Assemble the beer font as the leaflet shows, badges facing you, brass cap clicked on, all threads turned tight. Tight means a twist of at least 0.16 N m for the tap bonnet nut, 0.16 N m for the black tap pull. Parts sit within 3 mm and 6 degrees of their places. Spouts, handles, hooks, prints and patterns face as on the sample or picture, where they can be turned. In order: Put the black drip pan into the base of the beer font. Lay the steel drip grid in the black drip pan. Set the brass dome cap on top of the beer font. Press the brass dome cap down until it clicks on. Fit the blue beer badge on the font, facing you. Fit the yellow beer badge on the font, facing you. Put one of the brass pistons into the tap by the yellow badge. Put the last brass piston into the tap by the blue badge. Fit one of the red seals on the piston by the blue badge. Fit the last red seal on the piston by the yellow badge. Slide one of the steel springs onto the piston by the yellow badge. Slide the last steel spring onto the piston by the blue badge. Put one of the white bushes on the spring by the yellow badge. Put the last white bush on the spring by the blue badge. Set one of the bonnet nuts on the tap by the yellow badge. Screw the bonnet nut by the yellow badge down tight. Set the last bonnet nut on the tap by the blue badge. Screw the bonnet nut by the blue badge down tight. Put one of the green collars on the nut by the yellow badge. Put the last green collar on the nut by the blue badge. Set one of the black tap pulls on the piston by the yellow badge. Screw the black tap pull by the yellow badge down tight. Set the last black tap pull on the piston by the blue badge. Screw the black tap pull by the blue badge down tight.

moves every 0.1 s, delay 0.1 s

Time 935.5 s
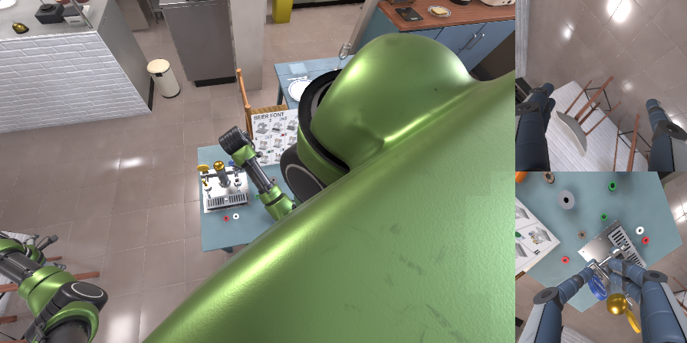C563 R494688354494599490454488412020t500481646i512518646m488518647e533657274 L305695263456588519563545437126t500575645i512426647m488426647e397633227 E452563

R567511516500520499500
R567511516501519499500
R567512516501519499500
R566513516500519499500
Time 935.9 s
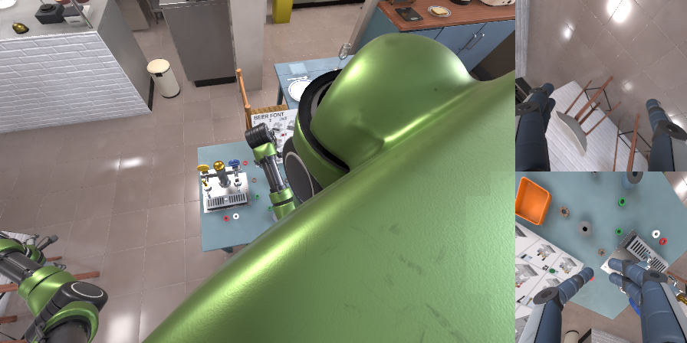C563 R514692358492599491436488424020t500481646i512518646m488518647e532656270 L305695263456588518563545437126t500575645i512426647m488426647e397633227 E452563

R566513517500519499500
R566514517500520499500
R566515517500520499500
R566515517500520499500
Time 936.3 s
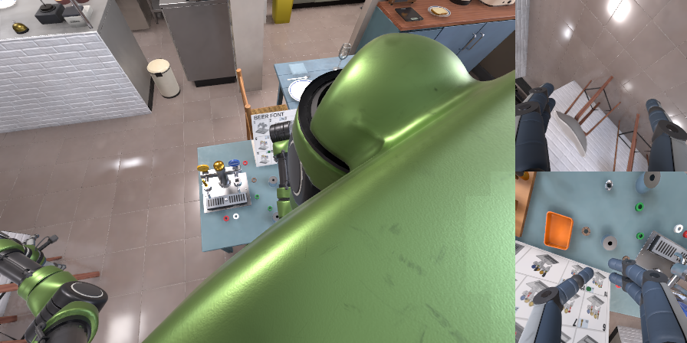C563 R537696364490599493420488441020t500481646i512518646m488518647e529657274 L305695263456588518563545437126t500575645i512426647m488426647e397633227 E452563

R566516517500520499500
R566516517501521499500
R565517517501522499500
R565518517500524499500
